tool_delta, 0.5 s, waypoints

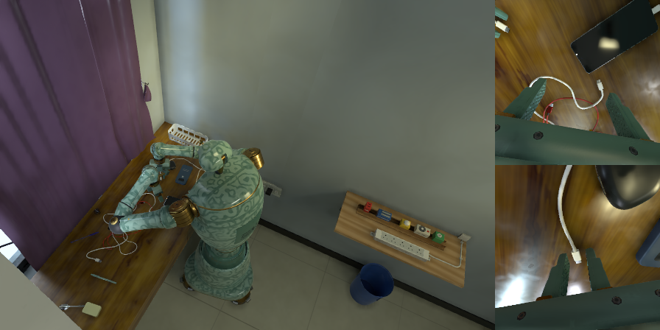R -304 1845 1254, 3 97 -23, 99 1 14, 25. L -287 1754 1078, 12 99 6, 48 -1 -88, 85. Base. Camera 2120, 10 80 60, 99 -12 0

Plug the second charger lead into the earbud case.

R501501502 B500500500
